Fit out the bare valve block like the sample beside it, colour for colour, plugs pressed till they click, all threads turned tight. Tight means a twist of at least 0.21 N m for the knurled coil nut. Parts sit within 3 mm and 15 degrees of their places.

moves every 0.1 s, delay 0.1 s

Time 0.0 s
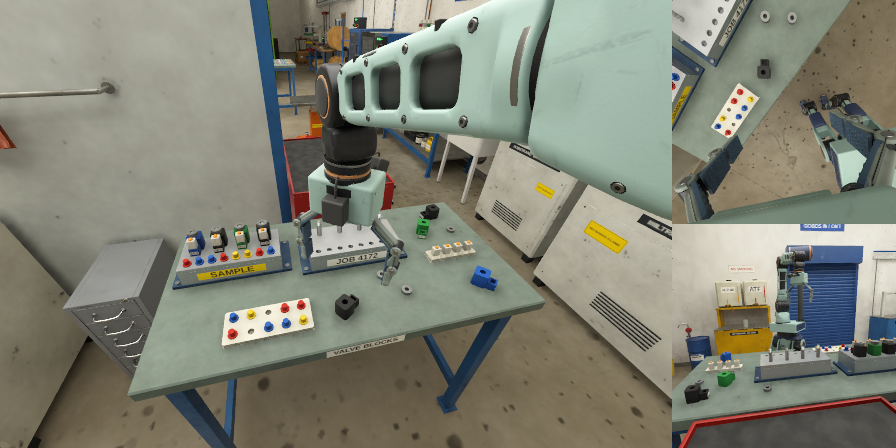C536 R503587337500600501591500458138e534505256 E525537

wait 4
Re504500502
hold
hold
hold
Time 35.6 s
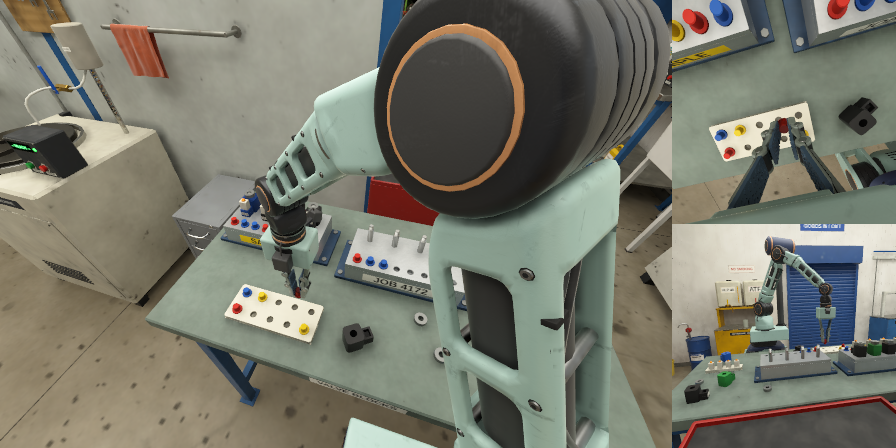C543 R479635342500600501596501471014e518512286 E517544

R546486514
R548488514
R550488515
R549488514
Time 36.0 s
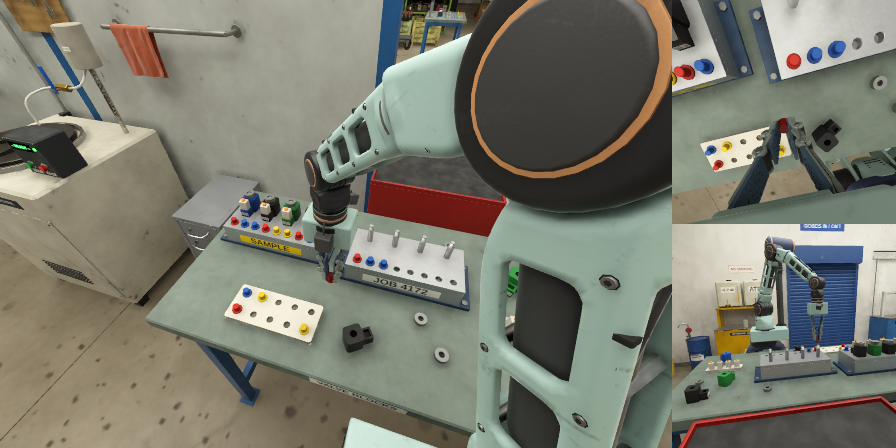C543 R499629348499600500596501471014e527509283 E517544

R550488514
R548488514
R548488515
R543490513
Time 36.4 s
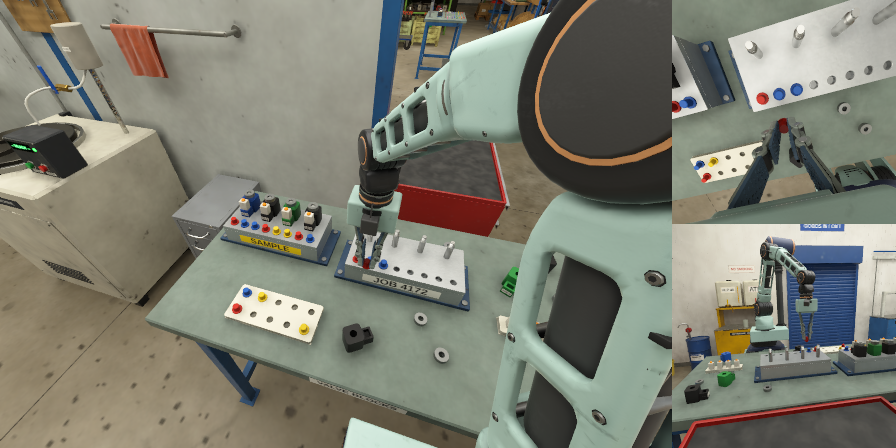C543 R520623354500600500596500471014e533507281 E517544

R536493511
R530500509
R524509507
R514518505
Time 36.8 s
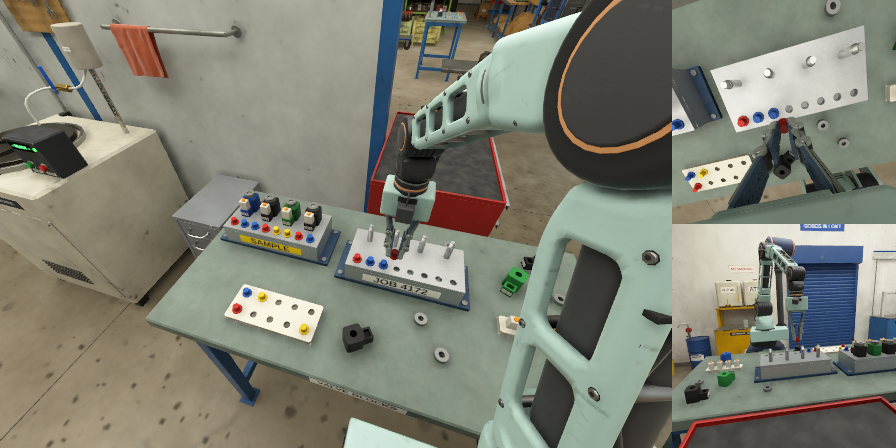C543 R536622358500600500596500471014e538508282 E517544

R506523502
R501520500
R500513500
R500506500
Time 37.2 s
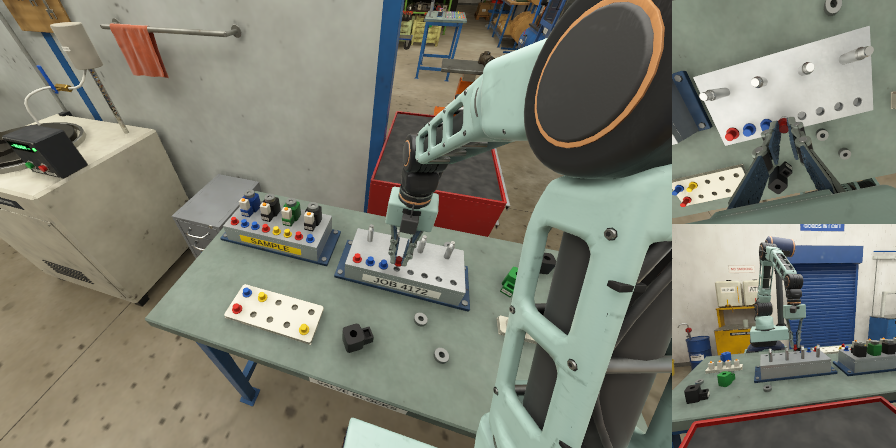C543 R538630359500600500596500471014e539510287 E517544

hold
hold
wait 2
R500505499
R499509499
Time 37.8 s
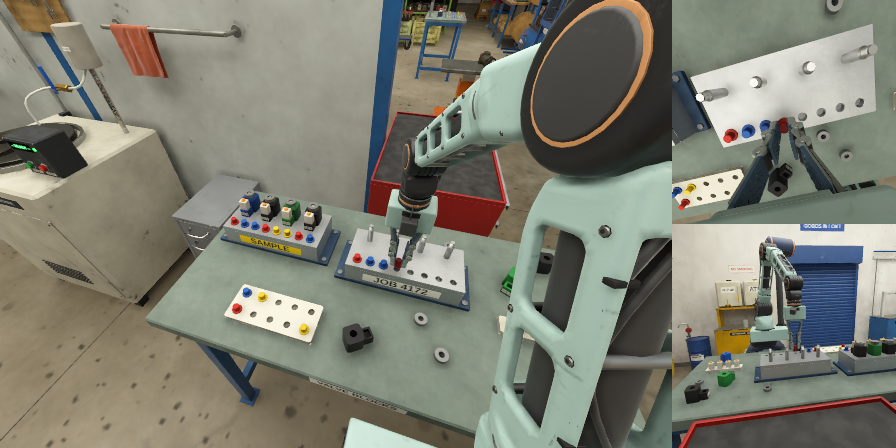C543 R538631359500600500596500471014e538510288 E517544

R499512499
R500513499
R500514500
R500515500
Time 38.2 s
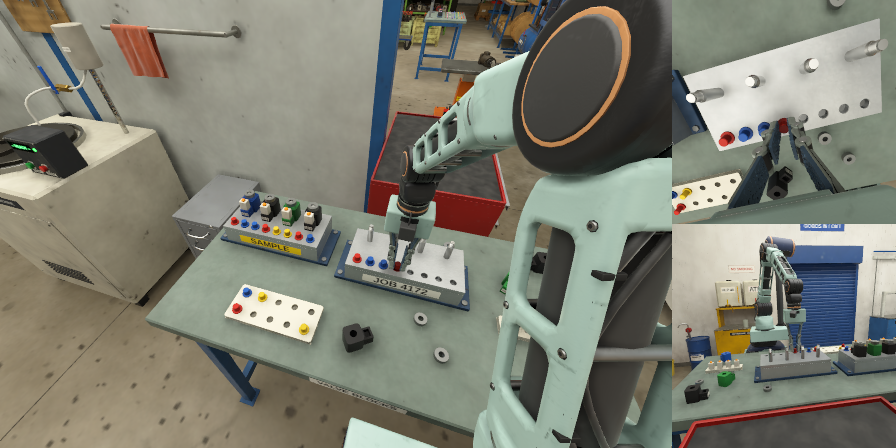C543 R538635359500600501596500471014e538511290 E517544

R500510500
R500505500
R499501500
R499498500
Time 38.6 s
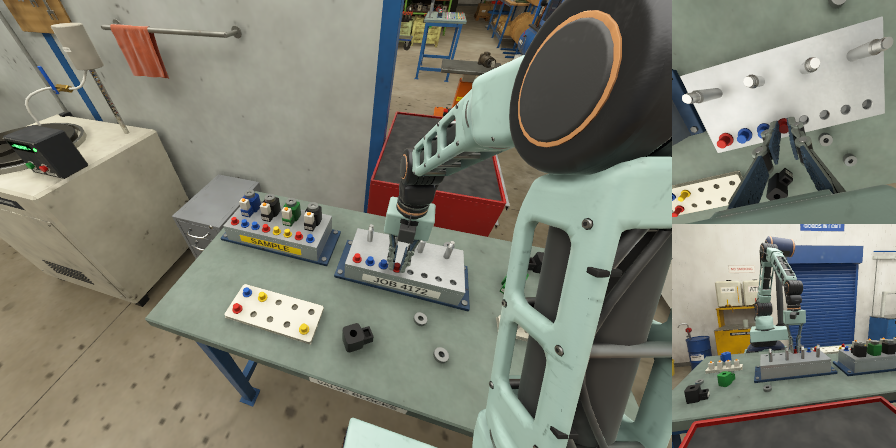C543 R538636359500600501596500471014e538511291 E517544

hold
R500497500
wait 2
R500500500
hold
